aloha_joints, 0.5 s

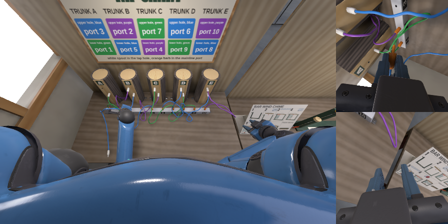R joints 62 -7 138 30 -106 -90, 332 -462 1136, 59 -9 -80, 53 -71 47, 37. L joints -2 -13 127 -30 -78 -104, 461 308 1075, 56 46 -69, -83 35 -44, 14. Torso joints 831. Base. Head 0 62. Camera 94 0 1738, 47 0 -88, 0 -100 0
[-0.041, -0.235, 2.224, -0.518, -1.354, -1.823, 0.15, 1.086, -0.114, 2.416, 0.526, -1.847, -1.575, 0.39, 0.831, 0.000, 0.000, 0.000, 0.000, 1.081]

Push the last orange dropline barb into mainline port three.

[-0.211, -0.334, 2.038, -0.916, -1.095, -1.917, 0.00, 1.086, -0.113, 2.416, 0.526, -1.846, -1.575, 0.39, 0.831, 0.000, 0.000, 0.000, 0.000, 1.081]
